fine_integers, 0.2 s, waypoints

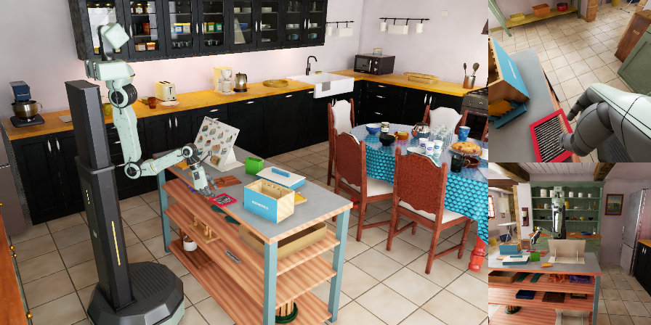R 368 -366 77, 63 -6 -77, -63 -62 -47, 17, tips 20 30 148, 20 81 150, 8 52 90, -13 49 80. Base. Camera -694 -1856 1007, 60 70 -39, 76 -65 -1
36776,-36613,7697,-24576,12292,-9181,1708,1979,3047,14823,2028,8131,15017,802,5198,8992,-1345,4856,8026,0,0,0

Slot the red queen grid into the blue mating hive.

35113,-36420,6771,-21914,13198,-10348,1685,1958,3008,14832,1950,8185,15057,796,5202,9008,-1346,4872,7973,4,0,0
